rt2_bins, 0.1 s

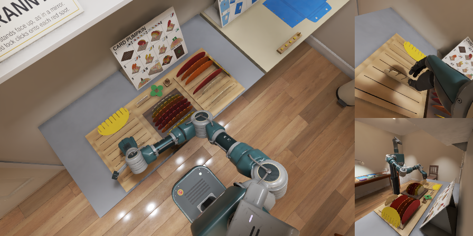R 506 145 122, 0 -1 -100, 100 1 0, 11, tips 15 34 125, 24 59 126, 7 59 126, -10 40 66, -21 39 60. Base. Camera 271 44 1082, 20 -19 -96, -65 -76 1

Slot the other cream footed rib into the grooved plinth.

0 128 128 124 128 128 128 253 128 130 128 128 126 128 128 126 128 128 128 128 128 128 128 128 128 128
